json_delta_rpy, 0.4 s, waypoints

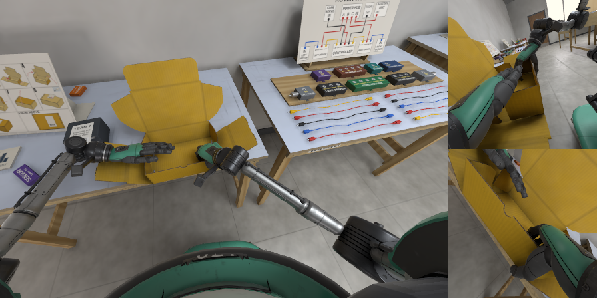R 430 28 791, 11 8 -99, 82 56 14, 58, tips 16 14 125, 20 86 125, 4 87 125, -12 81 122, -27 83 110. L 413 218 813, -23 -49 -84, -36 84 -39, 30, tips 55 -104 74, 27 -144 97, 4 -153 102, -18 -145 97, -40 -123 85. Base. Head -5 50. Camera 106 -7 1337, 58 -5 -81, -9 -100 1

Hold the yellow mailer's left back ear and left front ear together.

{"right": {"position": {"x": -1.9, "y": -2.0, "z": -15.5}, "rotation": {"roll": -2.1, "pitch": 2.6, "yaw": 0.1}, "grip": 0.59, "thumb": {"thumb_x": -0.9, "thumb_y": -0.7, "thumb_z": 0.0}, "index": {"index_x": 1.0, "index_y": -4.1, "index_z": 0.0}, "middle": {"middle_x": -0.1, "middle_y": 0.2, "middle_z": 0.9}, "ring": {"ring_x": 0.0, "ring_y": -0.2, "ring_z": 0.0}, "little": {"little_x": 0.0, "little_y": 0.1, "little_z": 0.0}}, "left": {"position": {"x": -0.7, "y": -1.3, "z": -4.7}, "rotation": {"roll": -0.1, "pitch": 0.3, "yaw": 0.0}, "middle": {"middle_x": 0.0, "middle_y": 0.3, "middle_z": 0.6}, "ring": {"ring_x": 0.0, "ring_y": -0.1, "ring_z": -0.1}, "little": {"little_x": 0.1, "little_y": -0.1, "little_z": 0.0}}, "base": {"forward": 0.0, "left": 0.1, "turn_left": 0.0}}
